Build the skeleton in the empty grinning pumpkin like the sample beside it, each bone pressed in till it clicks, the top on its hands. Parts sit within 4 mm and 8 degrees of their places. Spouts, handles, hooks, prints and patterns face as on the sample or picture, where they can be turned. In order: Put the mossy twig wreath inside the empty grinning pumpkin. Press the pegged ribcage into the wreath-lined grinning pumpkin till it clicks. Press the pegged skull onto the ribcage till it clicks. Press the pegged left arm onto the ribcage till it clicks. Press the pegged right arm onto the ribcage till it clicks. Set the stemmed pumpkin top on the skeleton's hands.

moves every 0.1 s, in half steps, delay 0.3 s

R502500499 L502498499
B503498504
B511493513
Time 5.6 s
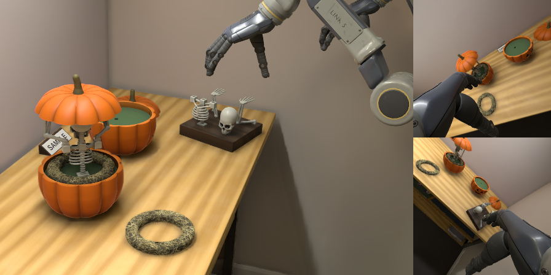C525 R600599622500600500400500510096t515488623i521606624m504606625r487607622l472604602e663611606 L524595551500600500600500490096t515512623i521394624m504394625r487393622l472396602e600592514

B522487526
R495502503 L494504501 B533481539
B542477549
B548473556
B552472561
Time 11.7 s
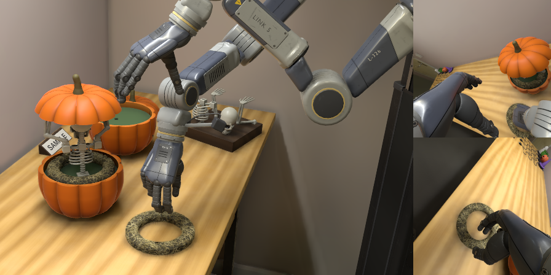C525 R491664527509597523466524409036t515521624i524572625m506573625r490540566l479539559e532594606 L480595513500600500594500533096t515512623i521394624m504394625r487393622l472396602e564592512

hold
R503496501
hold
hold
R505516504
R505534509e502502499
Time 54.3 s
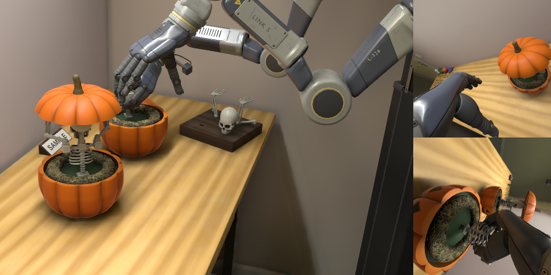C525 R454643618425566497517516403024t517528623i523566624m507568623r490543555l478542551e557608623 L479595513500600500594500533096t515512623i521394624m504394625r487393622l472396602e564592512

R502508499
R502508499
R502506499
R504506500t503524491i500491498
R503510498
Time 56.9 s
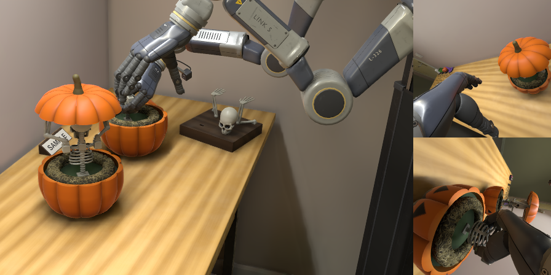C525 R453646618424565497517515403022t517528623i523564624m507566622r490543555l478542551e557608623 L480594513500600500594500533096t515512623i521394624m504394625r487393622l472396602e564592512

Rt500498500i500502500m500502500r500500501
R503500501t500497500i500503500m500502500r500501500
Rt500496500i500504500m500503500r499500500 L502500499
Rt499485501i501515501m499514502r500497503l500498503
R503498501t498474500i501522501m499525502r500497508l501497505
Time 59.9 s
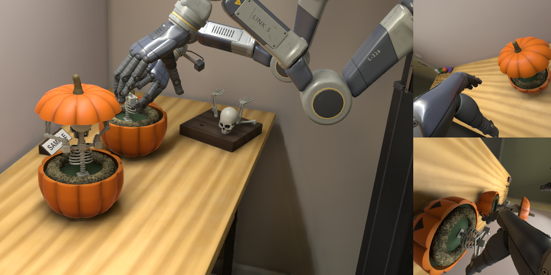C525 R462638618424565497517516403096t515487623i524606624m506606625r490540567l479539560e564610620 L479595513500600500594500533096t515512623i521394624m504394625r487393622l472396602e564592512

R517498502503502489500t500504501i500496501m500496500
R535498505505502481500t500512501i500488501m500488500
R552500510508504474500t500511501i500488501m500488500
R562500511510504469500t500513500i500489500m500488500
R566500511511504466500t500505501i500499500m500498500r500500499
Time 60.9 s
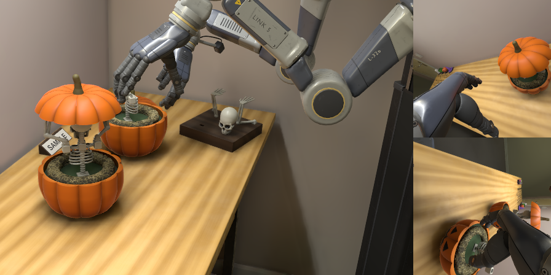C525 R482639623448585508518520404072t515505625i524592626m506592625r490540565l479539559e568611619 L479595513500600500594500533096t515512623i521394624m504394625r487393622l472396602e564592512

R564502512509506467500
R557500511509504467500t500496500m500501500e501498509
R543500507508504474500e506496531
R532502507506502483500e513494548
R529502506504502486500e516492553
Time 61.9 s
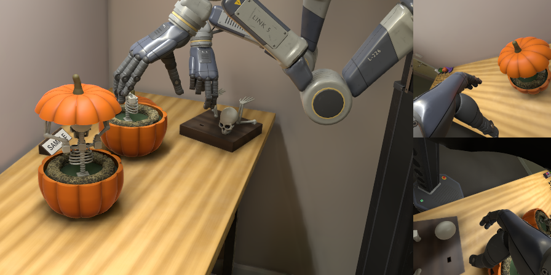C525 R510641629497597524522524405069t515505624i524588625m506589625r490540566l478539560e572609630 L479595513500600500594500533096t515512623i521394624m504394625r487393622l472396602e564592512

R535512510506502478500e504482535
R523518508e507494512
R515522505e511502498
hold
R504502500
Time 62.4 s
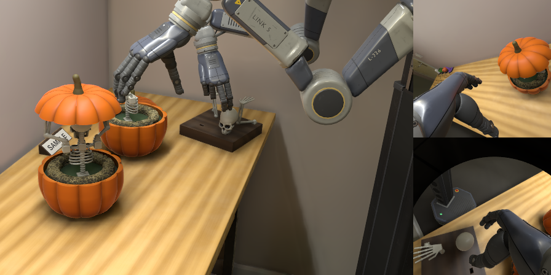C525 R522643632519593530525525406069t515505624i524588625m506589625r490540566l478539560e575604645 L479595513500600500594500533096t515512623i521394624m504394625r487393622l472396602e564592512

hold
hold
R505516504
R509532511
R511536512
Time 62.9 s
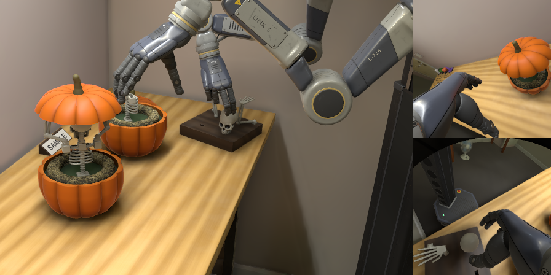C525 R524646633520593530525525406069t515505624i524588625m506589625r490540566l478539560e577604645 L479595513500600500594500533096t515512623i521394624m504394625r487393622l472396602e564592512

R513534511
R510528510
R507520508
R504510502
hold
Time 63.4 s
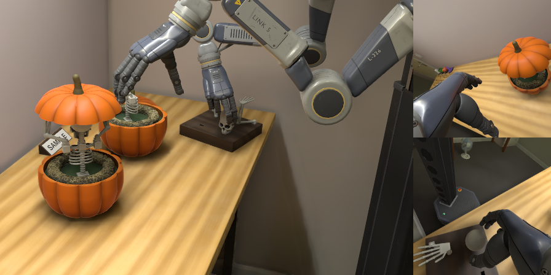C525 R526655636520593530525525406069t515505624i524588625m506589625r490540566l478539560e580605643 L479595513500600500594500533096t515512623i521394624m504394625r487393622l472396602e564592512

hold
R503498498
hold
Rt500504500i500494500m500496500
Rt500505500m500495500
Rt500505500i500494500m500495500
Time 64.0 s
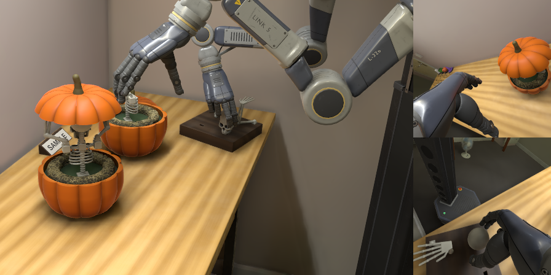C525 R526657636520593530525525406069t515505624i524588625m506589625r490540566l478539560e581605643 L479595513500600500594500533096t515512623i521394624m504394625r487393622l472396602e564592512

Rt500505500i500494500m500495500
Rt500504500i500495500m500495500
Rt500504500i500495500m500495500
Rt500504500i500495500m500495500
Rt500504500i500495500m500495500
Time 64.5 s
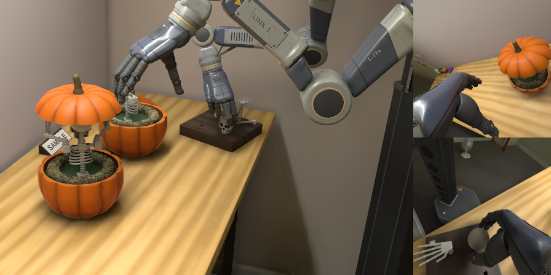C525 R526657636520593530525525406059t515509624i524582625m506584625r490540566l478539560e581605642 L479595513500600500594500533096t515512623i521394624m504394625r487393622l472396602e564592512

Rt500504500i500496500m500495500
Rt500505500i500499500m500498500
Rt501517497i499494499m500493498r500501498l501500498
Rt502529493i499488497m500488496r500500497
Rt502531492i498485497m499486495l501500497
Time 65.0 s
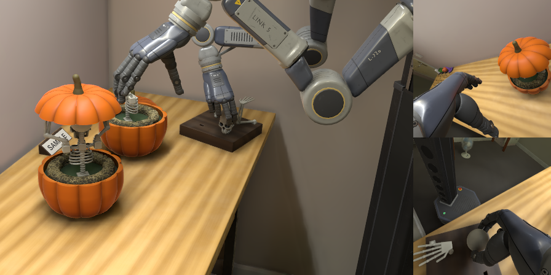C525 R526657636520593530525525406047t515514625i524575625m506577625r490540566l478539560e581605642 L479595513500600500594500533096t515512623i521394624m504394625r487393622l472396602e564592512

Rt502531492i498482496m499483495r500500497
Rr500500497l501500497
Rt503531492r500500497
Rr500500497l500500498
Rt503532491r500500497l500500498
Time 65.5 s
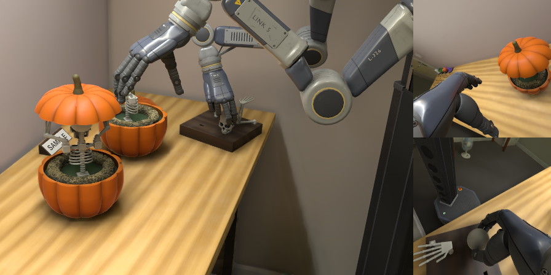C525 R526657636520593530525525406043t515517624i524574625m506576625r490540563l479539557e581605642 L479595513500600500594500533096t515512623i521394624m504394625r487393622l472396602e564592512

R504494500
R504488500r500501498l500501498
R502484499
R502478499
R502470499r499501499l500501499
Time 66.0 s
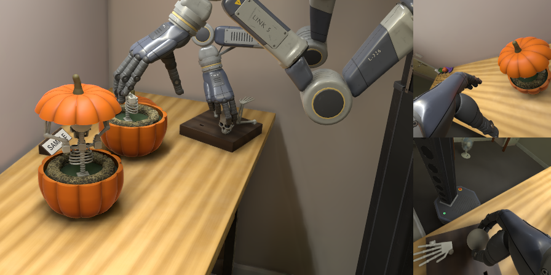C525 R526657636520593530525525406043t515517624i524574625m505575625r491540559l479539554e581605642 L479595513500600500594500533096t515512623i521394624m504394625r487393622l472396602e564592512

R502462496500502500500
R499454491500512500500
R498452485500522500500r500501499l500501499e495496507
R498462485500528500500e499498503
R499474487500534500500e501504490
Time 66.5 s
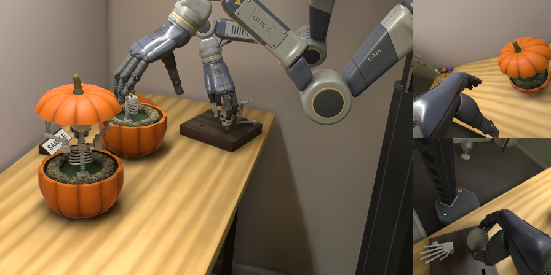C525 R526649636520593530524525406043t515517624i524574625m505575625r490541557l478541552e580605643 L479595513500600500594500533096t515512623i521394624m504394625r487393622l472396602e564592512

R497482483500538500500
R495482482500538500500
R495482482500538500500
R493482483500536500500
R488482484500536500500
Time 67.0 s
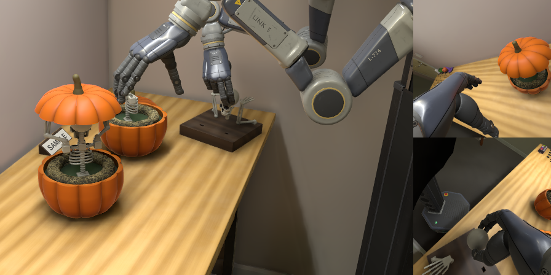C525 R525640632528593523497525403043t515517624i524574625m505575625r490542556l478542551e581606641 L479595513500600500594500533096t515512623i521394624m504394625r487393622l472396602e564592512

R487480485500536500500
R486484487500538500500
R484488493501538502500
R483488494500536500500
R481486495500536500500
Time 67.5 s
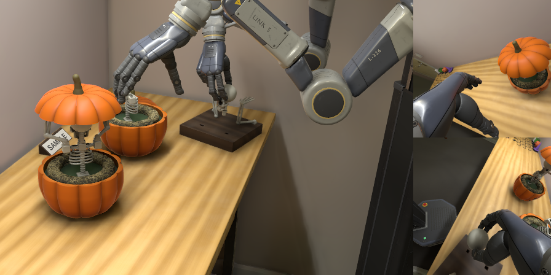C525 R522635627534593512463525410043t515517624i524574625m505575625r490542556l478542551e581608636 L479595513500600500594500533096t515512623i521394624m504394625r487393622l472396602e564592512

R478486494501538502500
R475486496501538502500
R475486496500536500500e494498506
R475486496500536500500e497498506
R475486496500538500500
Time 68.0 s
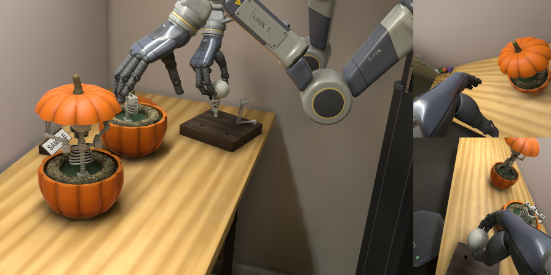C525 R516632625536593499433525430043t515517624i524574625m505575625r490542556l478542551e581609632 L479595513500600500594500533096t515512623i521394624m504394625r487393622l472396602e564592512

R475486496500538500500t502531491m501484495r500501500
R475486493500536500500
R475486493501536502500
R476486495501538502500
R475486496500538500500
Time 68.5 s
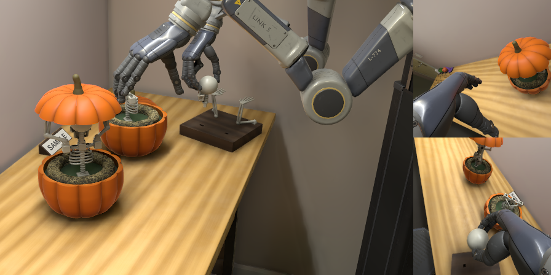C525 R508629624534593486413525458043t515517624i524574625m506575625r490542556l478542551e579609632 L479595513500600500594500533096t515512623i521394624m504394625r487393622l472396602e564592512

R475486496500536500500
R475486496500536500500
R475486496501538502500
R475488496501538502500
R474488494500538500500
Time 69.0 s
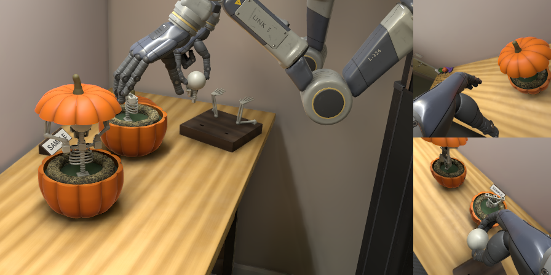C525 R500625622527593475404525491043t515517624i524574625m507575625r490543556l478542551e578609631 L479595513500600500594500533096t515512623i521394624m504394625r487393622l472396602e564592512

R474488494500538500500e482494517
R475488496500536500500e482494517
R475488496500536500500
R476490495500538500500
R476490495501538502500
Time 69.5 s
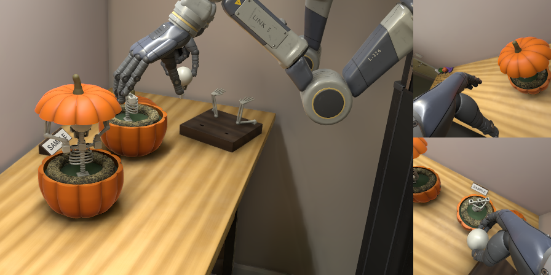C525 R492622621517593468406525523043t515517624i524574625m507575625r490543556l478542551e574609632 L479595513500600500594500533096t515512623i521394624m504394625r487393622l472396602e564592512

R475488496501538502500
R475490496500538500500
R475490496500538500500
R474490494500536500500
R474490494500536500500
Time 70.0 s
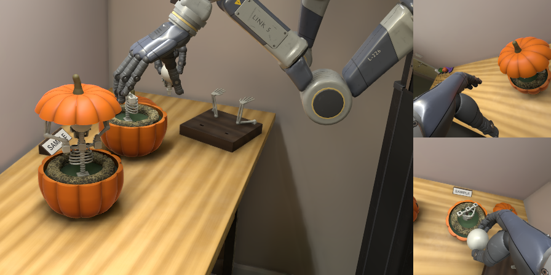C525 R483619620503593464422525557043t515517624i524574625m507575625r490543556l478542551e568607634 L479595513500600500594500533096t515512623i521394624m504394625r487393622l472396602e564592512

R475490496500538500500e457482509
R475490496500538500500e456482507
R476492495500534500500e457484502
R486494496500522500500
hold
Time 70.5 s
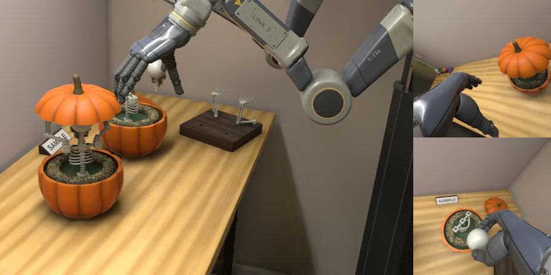C525 R476617619492593465444525579043t515517624i524574625m507575625r490543556l478542551e558604636 L479595513500600500594500533096t515512623i521394624m504394625r487393622l472396602e564592512

hold
hold
hold
hold
Rt503532492
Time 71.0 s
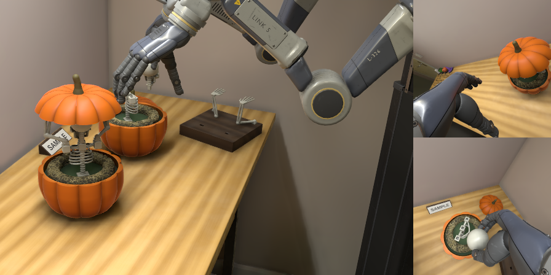C525 R471616619485593467462525589043t515517624i524574625m507575625r490543556l478542551e552602636 L479595513500600500594500533096t515512623i521394624m504394625r487393622l472396602e564592512

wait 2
R492494498500516500500
R479492496500532500500
R473492493501538502500
R471492494501538502500
R474490494500536500500
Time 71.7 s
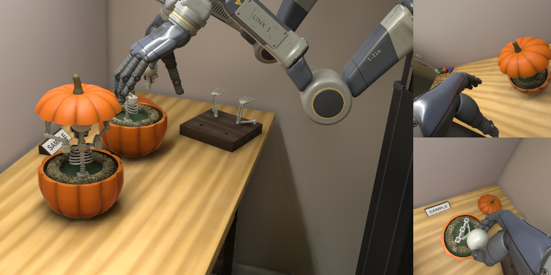C525 R469616619483593468469526592043t515517624i524574625m507575625r490543556l478542551e550601636 L480595513500600500594500533096t515512623i521394624m504394625r487393622l472396602e564592512

R474490494500536500500
R475490496500538500500
R476490495500536500500e456472484
R483494494500530500500e466476485
R491498496500526500500e477484483
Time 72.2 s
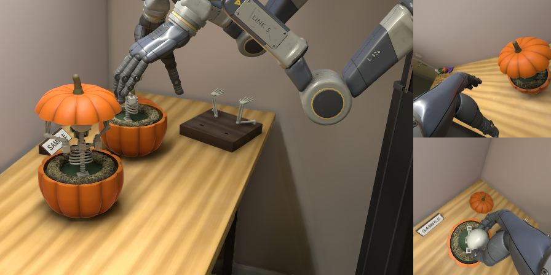C525 R460614618473593477504525597043t515517624i524574625m507575625r490543556l478542551e538596632 L479595513500600500594500533096t515512623i521394624m504394625r487393622l472396602e564592512

R492510498e489492488
R493520500501504502500t504532491e497500495
R497516499
hold
hold
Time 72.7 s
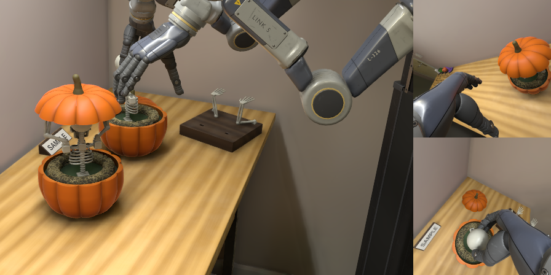C525 R455615617468593483525525593043t515517624i524574625m507575625r490543556l478542551e531591627 L479595513500600500594500533096t515512623i521394624m504394625r487393622l472396602e564592512

hold
R506500499500498500500
R512502500500496500500
R510502501500496500500
R507502500
R504504500500498500500
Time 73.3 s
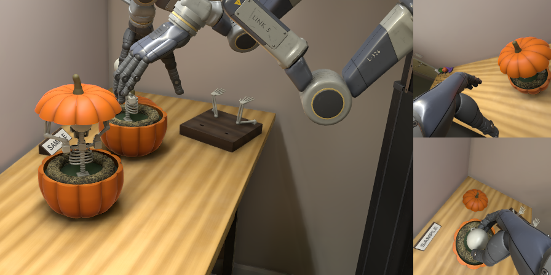C525 R456617617468593483524525594043t516517624i524574625m507575625r490543556l478542551e532592627 L479595513500600500594500533096t515512623i521394624m504394625r487393622l472396602e564592512

R504506500
R503506498
R503504498
R503504498
R503506501
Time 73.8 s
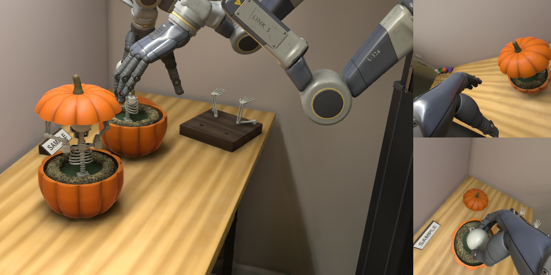C525 R457619618469593482522525594043t516517624i524574625m507575625r490543556l478542551e533593628 L479595513500600500594500533096t515512623i521394624m504394625r487393622l472396602e564592512

R503506501
hold
R503500498
hold
hold
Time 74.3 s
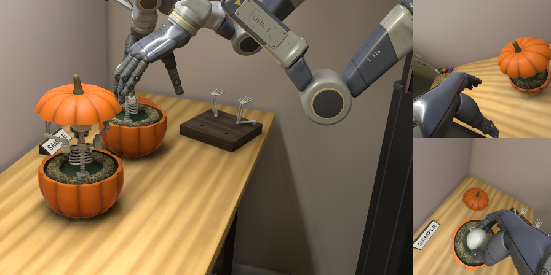C525 R457620617469593482522525594043t516517624i524574625m507575625r490543556l478542551e534594628 L479595513500600500594500533096t515512623i521394624m504394625r487393622l472396602e564592512

hold
R502504499t502535490i498481495m499484495
R502510499t502536489m499483495
R503512498
R503516498i497481495
R503520498
R502524499
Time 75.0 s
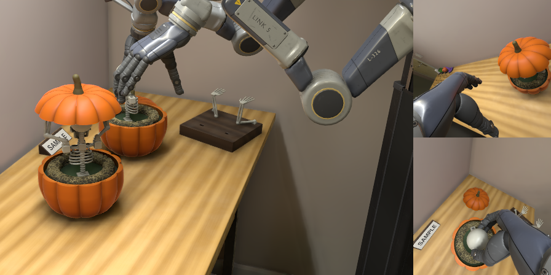C525 R456621617468593483522525594043t516517624i524573625m506575625r490543556l478542551e534594628 L479595513500600500594500533096t515512623i521394624m504394625r487393622l472396602e564592512

R502526499i498482496
hold
hold
R503514498t501520497i499491499m500492498
R503506498t500501500i499500500m500500501
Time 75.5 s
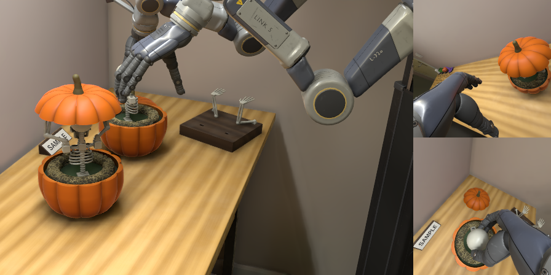C525 R456622618467593483522525594043t516516624i524573625m506574625r490543556l478542551e535595627 L480595513500600500594500533096t515512623i521394624m504394625r487393622l472396602e564592512

R503498498t500498500i500501500m500501500
R503492498t500497500i500503500m500503500
Rt500497500i500503500m500503500
R505490497t500494500i500508500m500508500r500499502l500499501
R510480501t499492500i500511500m500511500r500497503l501498505
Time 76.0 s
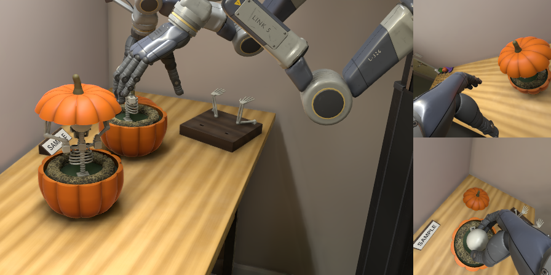C525 R457622618468593483522525594046t516514624i524574625m506575625r490543556l478542551e535595627 L479595513500600500594500533096t515512623i521394624m504394625r487393622l472396602e564592512

R512468505t499495500m500508500r500498506l500499504
R516464507r500499504l501498504
R512462505l500499504
R504462500499500503500r500500502l501499504e497506458
R507474500r500500502e507522415
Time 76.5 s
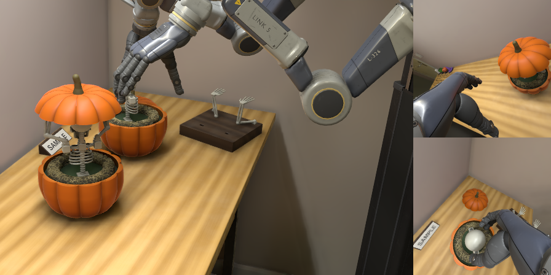C525 R457618618468593483522525594063t516507624i524584626m506585625r490541558l478540553e534594628 L479595513500600500594500533096t515512623i521394624m504394625r487393622l472396602e564592512

R514494501501500497500r500500502e510520432
R510502501r500500502l500500501e505508472
Rr500500502
Rr500500502
hold
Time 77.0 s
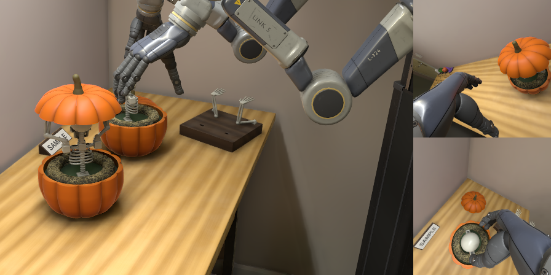C525 R460610619468593482522526594066t515506624i524587625m506587625r490540563l479539559e535597617 L479595513500600500594500533096t515512623i521394624m504394625r487393622l472396602e564592512

hold
Rt502502500i500502500
Rt523512501i501515498m500508501r500500502
Rt548538491i501531491m500526500r499502525l501498509
Rt553561473i502546478m499548491r495537552l494516537
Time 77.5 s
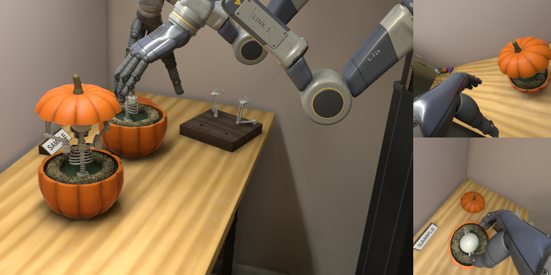C525 R460611619469593482522525594066t515506624i524587625m506587625r490540566l479539559e535597616 L479595513500600500594500533096t515512623i521394624m504394625r487393622l472396602e564592512

Rt529575457i501536480m499551481r492590539l483555542
Rt496565457i501521485m498538478r494597509l480580517
Rt483540473i501509492r497565484l485568490
Rt490515489i500503497l493527488
Rt496498502i495485513m500486511r500499500l497506495
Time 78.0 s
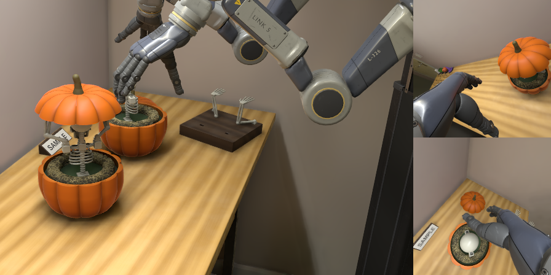C525 R460611619469593482522525594047t575575593i526635605m505640614r484599622l468569604e535597616 L479595513500600500594500533096t515512623i521394624m504394625r487393622l472396602e564592512

Rt495482511i491453527m499442522r502465516l500486509
Rt484468513i492423524m501404497r505418504l510451511
Rt473458505i496425510m502413461r506412469l519426486
Rt469460495i499452498m502451453r505440451l517439464
Rt479474493i501481496l513472462
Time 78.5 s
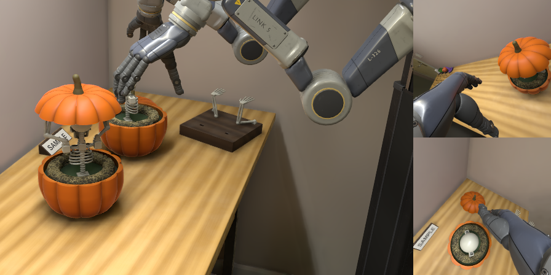C525 R460611619469593482522525594006t556591584i519611622m503614624r484618616l458609596e535597616 L479595513500600500594500533096t515512623i521394624m504394625r487393622l472396602e564592512

Rt489487496i500495499l505496481
Rt495495498i500497499m500499495r501499493l501499494
R510498497503500501500t497497498r500500495l500500495e505506485
R530498492511502503500r500500496e525520456
R545510490517504506500i500499500e544530452
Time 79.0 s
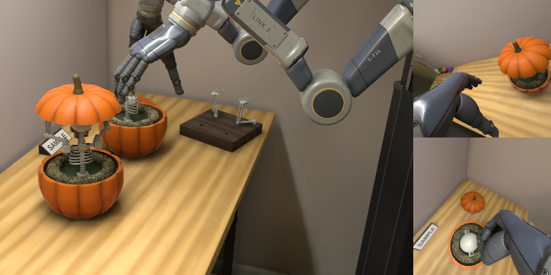C525 R460611619469593482522525594000t524547582i517550625m506544578r490540571l478539564e535597616 L479595513500600500594500533096t515512623i521394624m504394625r487393622l472396602e564592512

R543542491519504505500i500500501
R533570493521504504500
R520586495519504505500
R512592498516504504500
R510590497514504504500
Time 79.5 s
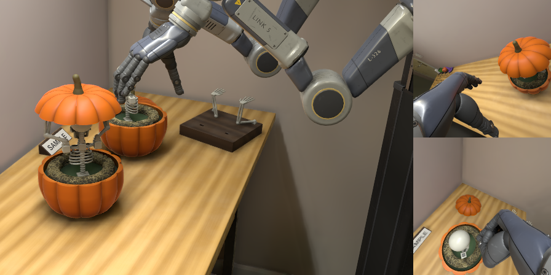C525 R468617618465594495524514596000t521544580i517548625m506543575r490540566l478539560e544603609 L480595513500600500594500533096t515512623i521394624m504394625r487393622l472396602e564592512

R509582495512502505500
R503568498509500504500
R498552501505502501500
R494538501
R492524502500500500500
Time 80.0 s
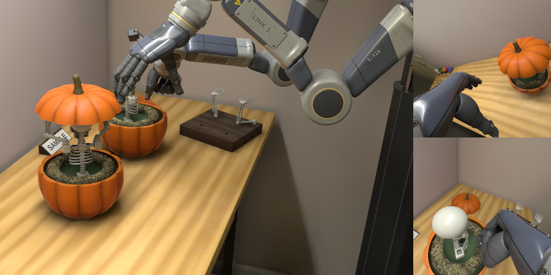C525 R470639618462592509527502596000t521544580i517547624m506543575r490540566l478539560e556608609 L479595513500600500594500533096t515512623i521394624m504394625r487393622l472396602e564592512

hold
hold
hold
hold
R502506499
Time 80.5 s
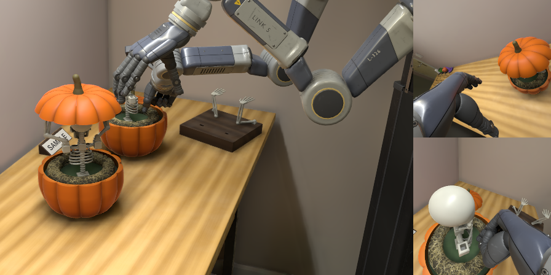C525 R469649619461592511527500596000t521544580i517547624m506543575r490540566l478539560e556608608 L479595513500600500594500533096t515512623i521394624m504394625r487393622l472396602e564592512

R503514501
R503518501
R503516501
R503512498
R503508498
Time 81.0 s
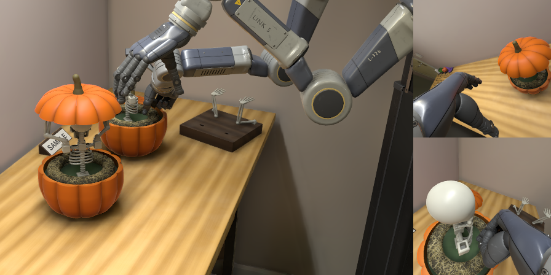C525 R469651619461592511527500596000t521544580i517547624m506543575r490540566l478539560e556608608 L479595513500600500594500533096t515512623i521394624m504394625r487393622l472396602e564592512

R506504499
R509500499
R509498499
R507498500
R507498500
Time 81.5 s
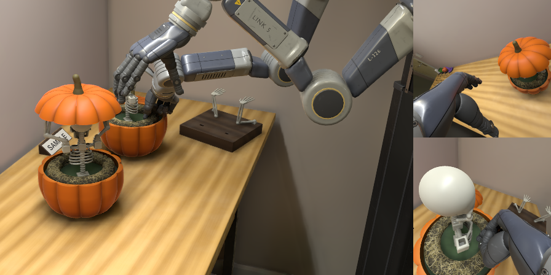C525 R469654619461592511527500596000t521544580i517547624m506543575r490540566l478539560e557608608 L479595513500600500594500533096t515512623i521394624m504394625r487393622l472396602e564592512

R507498500
hold
hold
R499494498
R496492500
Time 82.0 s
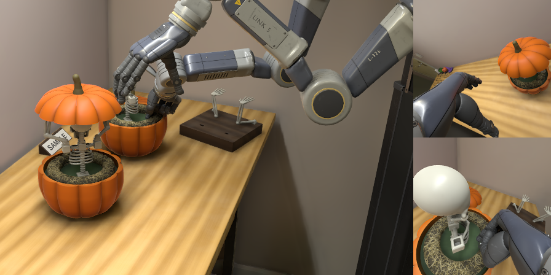C525 R471654619461592511527500596000t521544580i517547624m506543575r490540566l478539560e558609608 L479595513500600500594500533096t515512623i521394624m504394625r487393622l472396602e564592512

R496486500
R497482499
R499480498
R500480500
R502486499
